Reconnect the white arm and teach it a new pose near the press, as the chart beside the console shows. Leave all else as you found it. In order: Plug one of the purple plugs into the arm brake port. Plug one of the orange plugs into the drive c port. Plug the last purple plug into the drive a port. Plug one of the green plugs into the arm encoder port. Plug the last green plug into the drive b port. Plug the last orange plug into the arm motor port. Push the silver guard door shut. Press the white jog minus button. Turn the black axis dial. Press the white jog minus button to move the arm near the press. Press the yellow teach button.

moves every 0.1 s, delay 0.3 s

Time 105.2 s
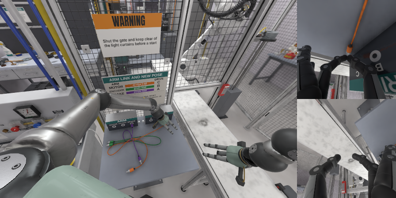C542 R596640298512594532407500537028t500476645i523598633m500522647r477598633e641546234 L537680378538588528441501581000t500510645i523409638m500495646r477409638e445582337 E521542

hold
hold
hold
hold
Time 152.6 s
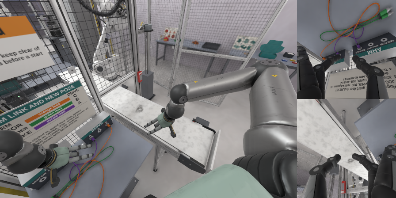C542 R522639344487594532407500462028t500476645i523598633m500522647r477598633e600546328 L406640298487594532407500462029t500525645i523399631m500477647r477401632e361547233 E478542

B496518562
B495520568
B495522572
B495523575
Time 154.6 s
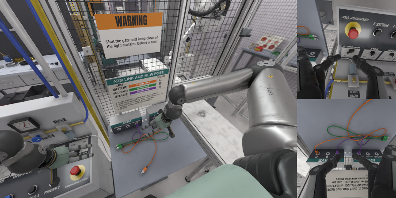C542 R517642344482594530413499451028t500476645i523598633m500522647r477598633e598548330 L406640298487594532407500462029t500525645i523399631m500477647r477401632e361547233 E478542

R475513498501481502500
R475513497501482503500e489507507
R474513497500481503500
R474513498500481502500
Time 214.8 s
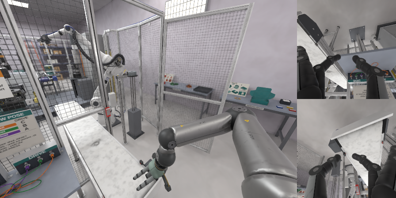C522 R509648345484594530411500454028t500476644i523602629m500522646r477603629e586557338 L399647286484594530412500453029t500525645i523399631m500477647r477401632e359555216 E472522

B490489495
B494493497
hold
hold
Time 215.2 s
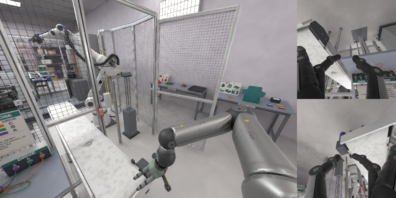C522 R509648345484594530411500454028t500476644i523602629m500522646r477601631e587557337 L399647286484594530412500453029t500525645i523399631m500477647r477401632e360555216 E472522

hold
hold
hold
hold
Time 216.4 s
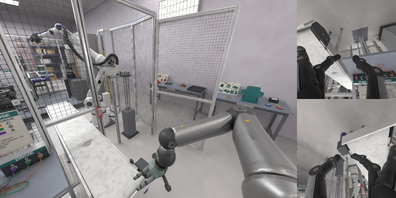C522 R510648345484594530411500454028t500476644i523602629m500522646r477601631e589557337 L399647286484594530412500453029t500525645i523399631m500477647r477401632e362555216 E472522

B499486503
B499481504
B499477506
B500474506
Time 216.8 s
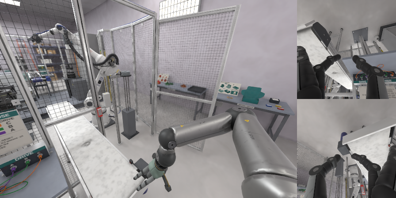C522 R510648345484594530411500454028t500476644i523602629m500522646r477601631e589557337 L400648286484594530412501453029t500525645i523399631m500477647r477401632e362555216 E472522

B500470507
B499466508
B499463509
B499460510
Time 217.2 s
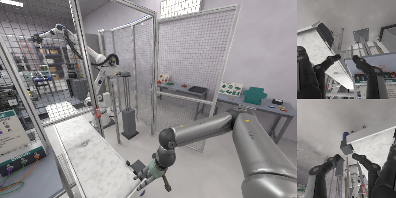C522 R510648345484594530411500454028t500476644i523602629m500522646r477601631e588557336 L400647286484594530412500453029t500525645i523399631m500477647r477401632e361555216 E472522

B499456511
B499453512
B499450512
B499447512
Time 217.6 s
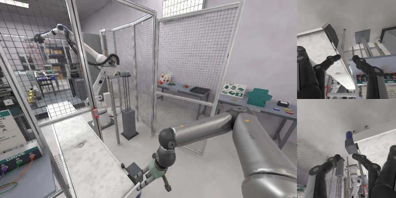C522 R510648345484594530411500454028t500476644i523602629m500522646r477601631e588557336 L400648286484594530412501453029t500525645i523399631m500477647r477401632e360555216 E472522

B499444513
B499442514
B499439515
B499437516
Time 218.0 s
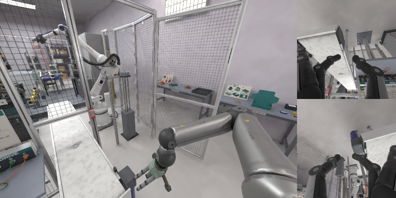C522 R510648345484594530411500454028t500476644i523602629m500522646r477601631e587557335 L400648286484594530412501453029t500525645i523399631m500477647r477401632e360555215 E472522

B499436516
B498434516
B498431517
B499430517
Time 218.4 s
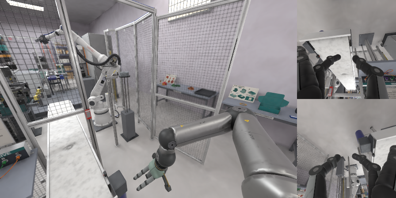C522 R510648345484594530411500454028t500476644i523602629m500522646r477601631e586557335 L399647286484594530412500453029t500525645i523399631m500477647r477401632e359555215 E472522

B499428517
B499428517
B499426518
B499425518
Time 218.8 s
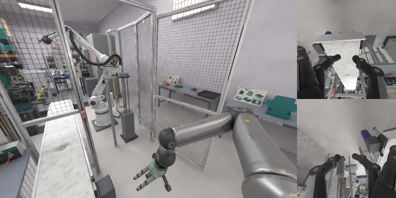C522 R510648345484594530411500454028t500476644i523602629m500522646r477601631e587557335 L399647286484594530412500453029t500525645i523399631m500477647r477401632e359555216 E472522

B499425518
B499426518
B499424519
B499425518
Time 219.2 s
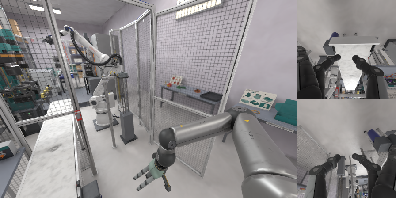C522 R510648345484594530411500454028t500476644i523602629m500522646r477601631e586557335 L399647286484594530412500453029t500525645i523399631m500477647r477401632e359555215 E472522

B499425518
B498428518
B498427518
B499429517
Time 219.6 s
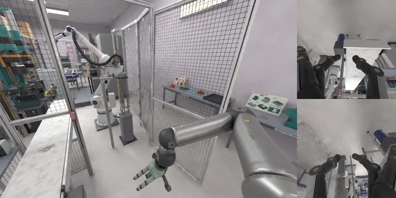C522 R510648345484594530411500454028t500476644i523602629m500522646r477601631e586557335 L399647286484594530412500453029t500525645i523399631m500477647r477401632e358555215 E472522

B499430517
B499432516
B499432516
B499435516
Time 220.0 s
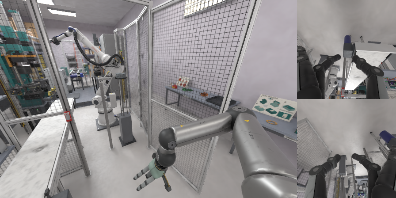C522 R509648345484594530411500454028t500476644i523602629m500522646r477601631e586557335 L399647286484594530412500453029t500525645i523399631m500477647r477401632e358555215 E472522

B499438515
B499438515
B499441515
B499444514
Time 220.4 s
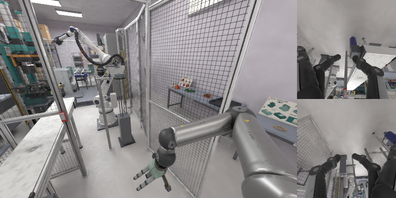C523 R509648345484594530411500454028t500476644i523602629m500522646r477601631e586557335 L399647286484594530412500453029t500525645i523399631m500477647r477401632e358555215 E472522

B499447512
B499449512
B499453512
B499457511
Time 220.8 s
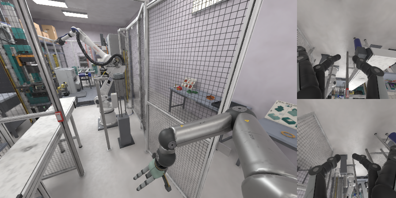C522 R509648345484594530411500454028t500476644i523602629m500522646r477601631e586557335 L399647286484594530412500453029t500525645i523399631m500477647r477401632e359555215 E472522

B499460509
B499463509
B499467508
B499471507
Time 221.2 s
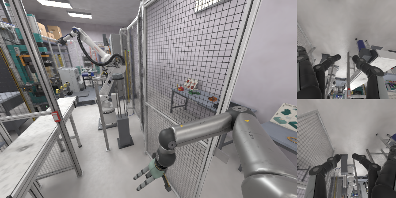C522 R509648345484594530411500454028t500476644i523602629m500522646r477601631e587557335 L399647286484594530412500453029t500525645i523399631m500477647r477401632e359555215 E472522

B499474506
B499477506
B500481505
B500485504
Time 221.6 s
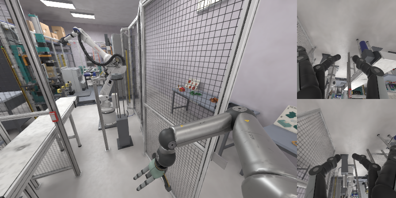C522 R509648345484594530411500454028t500476644i523602629m500522646r477601631e587557336 L399647286484594530412500453029t500525645i523399631m500477647r477401632e360555215 E472522

B500490502
B500494501
hold
hold
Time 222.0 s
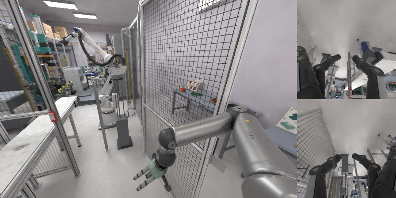C523 R509648345484594530411500454028t500476644i523602629m500522646r477601631e588557336 L399647286484594530412500453029t500525645i523399631m500477647r477401632e361555215 E472522

hold
hold
hold
hold
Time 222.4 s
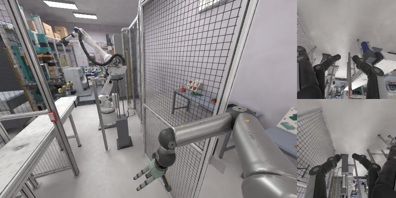C522 R510648345484594530411500454028t500476644i523602629m500522646r477601631e589557337 L399647286484594530412500453029t500525645i523399631m500477647r477401632e362555216 E472522

Rt500497502i500499501m500503501r500501499
Rt500485505i500492506m500515504r500494504
Rt500471505i500482512m500533504r500488509
Rt500458501i500477515m500539501r500482512
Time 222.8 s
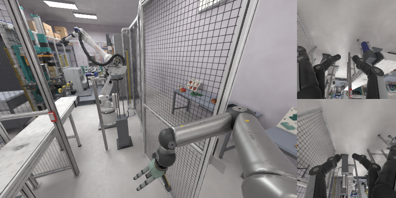C522 R510648345484594530411500454028t500476644i523602629m500522646r477601631e589557337 L399647286484594530412500453029t500525645i523399631m500477647r477401632e362555216 E472522

Rt500461497i500479512m500537497r500481510
Rt500474496m500523496r500488505
Rt500484496i500493503r500495501
Rt500492497m500504498r500501498
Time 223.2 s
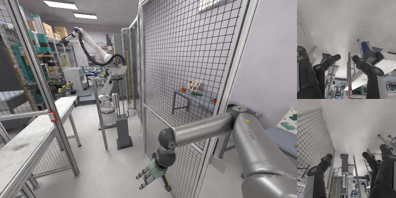C522 R510648345484594530411500454094t500445650i523584642m500557651r477583644e589557337 L399647286484594530412500453029t500525645i523399631m500477647r477401632e362555216 E472522

Rt500496498r500503497
R505498499t500503499i500496500m500497499r500501496
R512497501t500507500i500493500m500494500r500496497
R525495503501501501500t500509500i500491500m500491500r500493498
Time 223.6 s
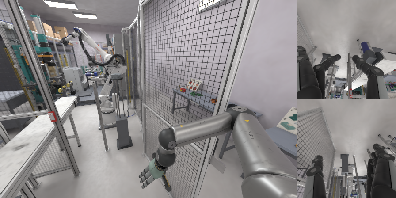C522 R510648345484594530411500454126t500425646i523574647m500573647r477570650e589557337 L399647286484594530412500453029t500525645i523399631m500477647r477401632e362555216 E472522

R538492505502501501500t500510500i500490500m500490500r500492499
R548490505502501501500t500509499i500490499m500489499r500490499
R552489506502502501500t500507499i500490499m500490499r500490499
R553490507t500506499i500490499m500490499r500489499
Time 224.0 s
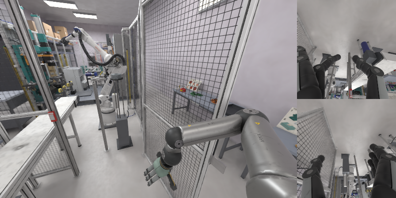C522 R518646346484594531411500454115t500433646i523565647m500565647r477565647e597558333 L400648286484594530412500453029t500525645i523399631m500477647r477401632e362555216 E472522

R553490507502502500500t500506499i500490500m500490500r500490500
R552489507502502500500t500507499i500489500m500489500r500489500
R553489508502502500500t500508500i500488501m500488501r500489501e531516443
R552489507502502501500t500509500i500488500m500488500r500488500e523518445
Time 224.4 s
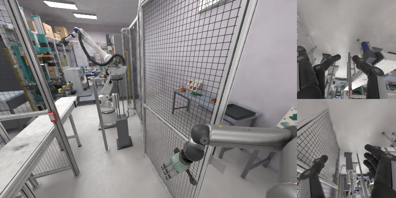C522 R539642349483592534410500456093t500441645i523553646m500552646r477552646e619562313 L399647286484594530412500453029t500525645i523399631m500477647r477401632e361555216 E472522

R552489507502502501500t500510500i500488500m500488500r500488500e517512450
R553490506502502500500t500510500i500488500m500488500r500488500e514500453
R554490507502502500500t500510500i500488500m500489500r500489500e509496459
R553488508502502500500t500510500i500495500m500495500r500495500
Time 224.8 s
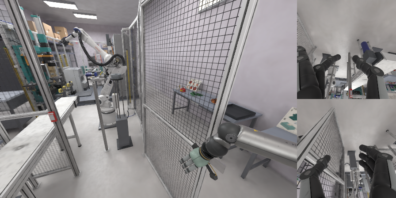C522 R562637353483591537409500459071t500449645i523539647m500539647r477539647e633569287 L399647286484594530412500453029t500525645i523399631m500477647r477401632e362555216 E472522

R553489507502502501500t500510500i500495500m500495500r500495500
R552489506502502501500t500511500e503491473
R553489507502502500500i500499500m500499500r500499500e502489481
R553489507502502500500t500507499i500495499m500495499r500495499e501494487
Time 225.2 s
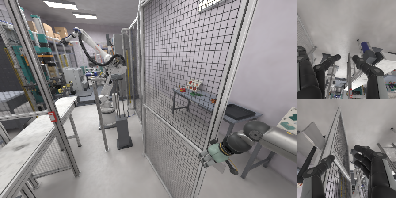C522 R586633357483590540408500461050t500460645i523528647m500528647r477528647e638570269 L399648286484594530412500453029t500525645i523399631m500477647r477401632e361555216 E472522

R553488508502502501500t500501500i500499500m500499500r500499500e500498490
R552489507502502501500t500503500e500499495
R553489507502502500500t500506499i500499500m500499500r500499500
R549488511503502500500t500514496i500494498m500494498r500494498
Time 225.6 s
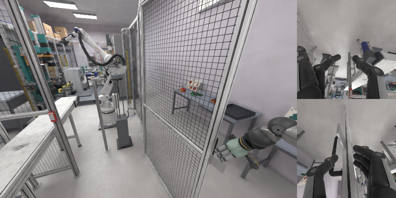C522 R609628361483589543407500463037t500470645i523524646m500524646r477524646e638566259 L399647286484594530412500453029t500525645i523399631m500477647r477401632e361555216 E472522

R544487520505501501500t500501500i500501500m500501500r500501500
R526486530506499502500t500498501
R502487541507496503500e497502531
R483489545508495503500e497504532
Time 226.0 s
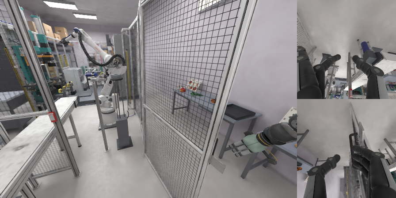C522 R631624366483587546406500466027t500477643i523522646m500522646r477521646e638565258 L399648286484594530412500453029t500525645i523399631m500477647r477401632e361555216 E472522

R475490545509495503500e496504529
R470489544509495503500e495501529
R468492540508495503500e494501528
R464492530507494503500e495502522
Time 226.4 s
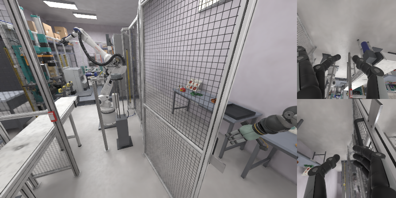C522 R631619384475580554408499460034t500473645i523525646m500525646r477525646e637565270 L399647286484594530412500453029t500525645i523399631m500477647r477401632e361555216 E472522

R459493517506494503500
R456495502504495502500
R456497489502496501500
R459498481501497500500
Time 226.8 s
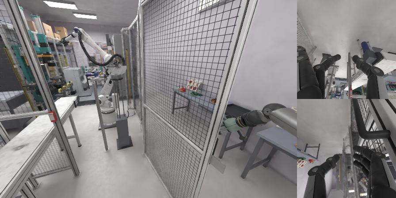C522 R616615400467573560412499452034t500473645i523525646m500525646r477525646e635565281 L399647286484594530412500453029t500525645i523399631m500477647r477401632e361555216 E472522

R454498477501497500500i500505500e503504490
R455498477501497500500e502506491
R458498478500497500500i500504500e501504495
R461500478500497500500i500502500e501501496
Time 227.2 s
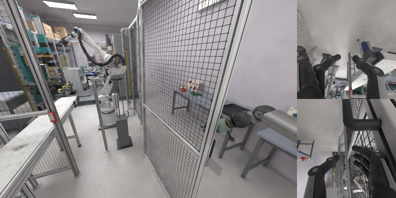C522 R597615396462571560415500447034t500473645i523523646m500525646r477525646e635566279 L399647286484594530412500453029t500525645i523399631m500477647r477401632e361555216 E472522

R461500479500497500500i500500501e500502499
R461499479500497500500i500499500
R460498478500496500500
R458500477500496500500
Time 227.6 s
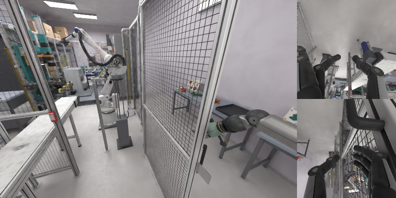C522 R580615387460571558418500443034t500473645i523527646m500525646r477525646e637568276 L399648286484594530412500453029t500525645i523399631m500477647r477401632e362555216 E472522

R456499478500496500500m500503500
R455498481500496500500e496500517
R453499483500496500500
R450499486500497500500
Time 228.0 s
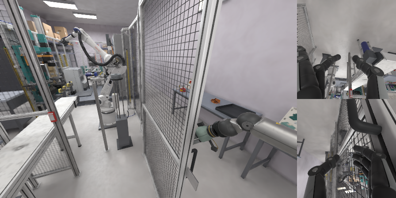C522 R562615378457571556421500439033t500473645i523526646m500524646r477525646e636568276 L399648286484594530412500453029t500525645i523399631m500477647r477401632e361555216 E472522

R447499487500496500500
R445499488500496500500
R445499488500496500500r500502500
R446499488501496500500
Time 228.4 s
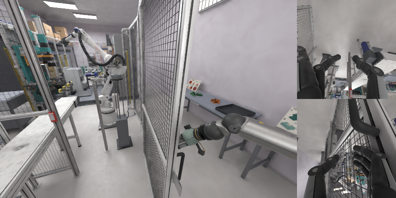C522 R541615372454571554424500435035t500473645i523526646m500526646r477524646e634566286 L399648286484594530412500453029t500525645i523399631m500477647r477401632e361555216 E472522

R445498488501496500500
R446499487500496500500
R445499487501496500500e458490547
R445499488501496500500r500505500e454489544
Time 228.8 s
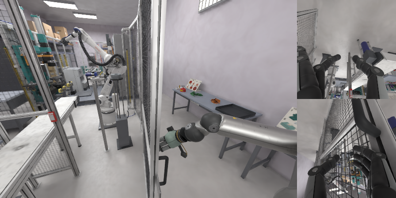C522 R518615368451571551427500431035t500473645i523526646m500526646r477524646e625563305 L399648286484594530412500453029t500525645i523399631m500477647r477401632e362555216 E472522

R445498489502495500500r500507501e454491537
R444498490503495501500r500508501e451493534
R444498492503495501500r500510501
R444499494504495501500r500511500
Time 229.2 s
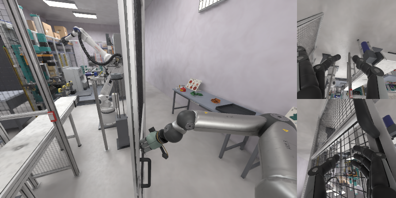C523 R494615365449571548430499429035t500473645i523526646m500526646r477521646e608558323 L399647285484594530412500453029t500525645i523399631m500477647r477401632e362555215 E472522

R444498496504495502500r500513500
R444498496504494502500r500514501
R444498497504494502500r500515501e452500514
R443498501504496502500r500511500
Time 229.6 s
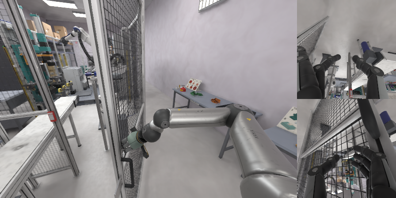C523 R471614366446569548433498426035t500473645i523526646m500526646r477519646e586555337 L399647285484594530412500453029t500525645i523399631m500477647r477401632e362554214 E472522

R444499505504497502500r500508500
R447500509503497502500r500504500
R452500511503498502500r500500501
R455499512502498503500r500493500
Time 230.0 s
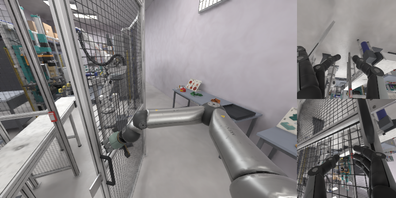C522 R446615367441566546438499422035t500473645i523526646m500526646r477531646e566556344 L400647286484594530412500453029t500525645i523399631m500477647r477401632e362555216 E472522

R459499513502498503500r500492500e464502498
R459499514503498503500
R459498515503498503500r500496499
R458499516502498503500r500498500
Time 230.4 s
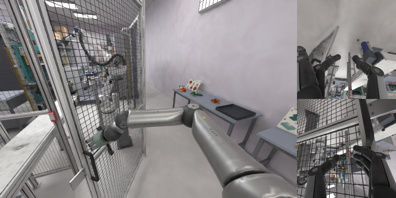C522 R425615372437563546441499419035t500473645i523526646m500526646r477531647e548558345 L400648286484594530412500453029t500525645i523399631m500477647r477401632e362555215 E472522

R459499516502498503500
R460499516502498503500
R462499515502499503500
R467498513502499503500
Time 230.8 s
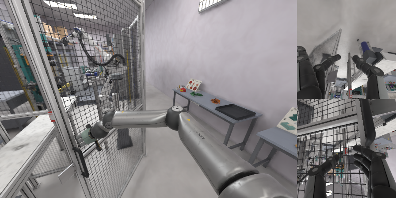C522 R406615378433559546443500418035t500473645i523526646m500526646r477526646e532560343 L400647286484594530412500453029t500525645i523399631m500477647r477401632e362555216 E472522

R475498510502499502500
R486499506
R497499502501500501500
R503498501
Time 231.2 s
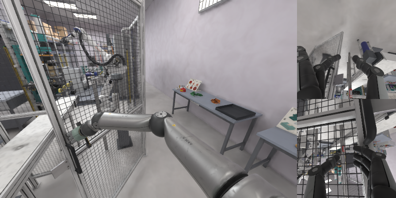C522 R390615384430556545445499416035t500473645i523526646m500526646r477525647e516563337 L400647286484594530412500453029t500525645i523399631m500477647r477401632e362555216 E472522

hold
hold
hold
hold
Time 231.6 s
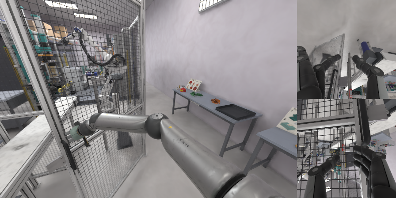C522 R387615385430554546446500416035t500473645i523526646m500526646r477525647e512564335 L400647286484594530412500453029t500525645i523399631m500477647r477401632e363555216 E472522

hold
hold
R510500498499501500500
R519502496499502499500e511497507
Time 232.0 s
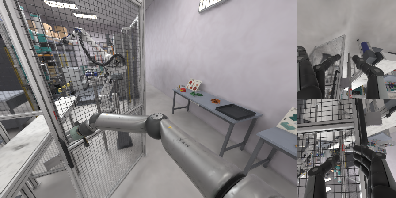C522 R387615385430554546445500416035t500473645i523526646m500526646r477525647e512564335 L400647286484594530412500453029t500525645i523399631m500477647r477401632e363555216 E472522

R531505493498503498500
R542507490497504498500
R549508489497505498500
R551509488497506497500
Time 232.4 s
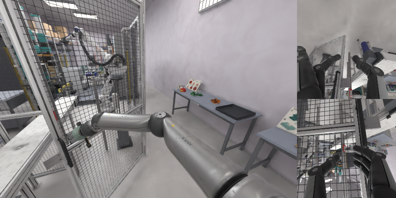C522 R392615384431556547444500417035t500473645i523526646m500526646r477525647e515563337 L400647286484594530412500453029t500525645i523399631m500477647r477401632e363554216 E472522

R551509487497506496500e533498509
R551510487496506496500e533498507
R552510488496506497500e536501505
R552510488497506497500e535502504
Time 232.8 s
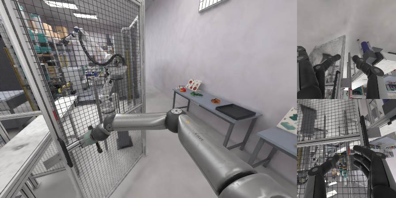C522 R412620379437560549437498422035t500473645i523526646m500526646r477525647e531563343 L400647286484594530412500453029t500525645i523399631m500477647r477401632e362554215 E472522

R553510488497506496500e533501503
R552510488496506496500e532500501
R552510488496506497500e533500499 Le500503500
R551510488496506497500
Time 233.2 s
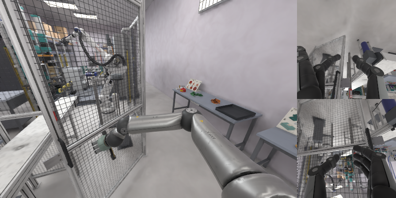C522 R434626374444565551431498428035t500473645i523526646m500526646r477525647e547564345 L400648286484594530412501453029t500525645i523399631m500477647r477401632e362555216 E472522

R552511487496506496500
R551508488497506496500
R551510488497506497500
R552510488496506497500e534499490
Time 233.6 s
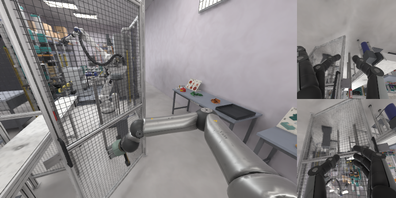C522 R457630369452571552425497434035t500473645i523526646m500526646r477525647e562563345 L400647286484594530412500453029t500525645i523399631m500477647r477401632e362555215 E472522

R552510487496506496500e532498491
R551510487497506496500e532500489
R550510488497505497500e536502484
R551510488496505497500
